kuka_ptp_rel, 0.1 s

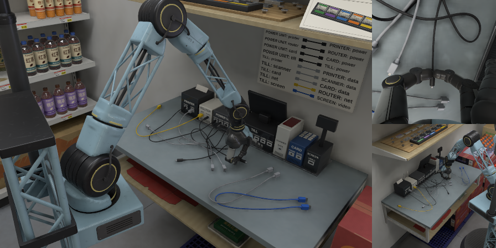R joints -17 32 -17 115 28 24 -34, 707 47 22, 21 4 -98, 95 23 22, 0, tips 0 -14 158, 30 120 160, 0 7 160, -30 117 163. Torso joints 456. Base. Camera -126 -818 851, 47 73 -49, 85 -53 2

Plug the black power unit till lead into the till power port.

PTP_REL {A1 -0.37, A2 -0.52, A3 -0.43, A4 -0.10, A5 -0.43, A6 0.63, A7 0.44}
SET_index({index_x 0.0, index_y -1.6, index_z 1.4})
SET_middle({middle_x 0.0, middle_y -1.2, middle_z 0.1})
SET_ring({ring_x 0.0, ring_y -1.6, ring_z 1.7})
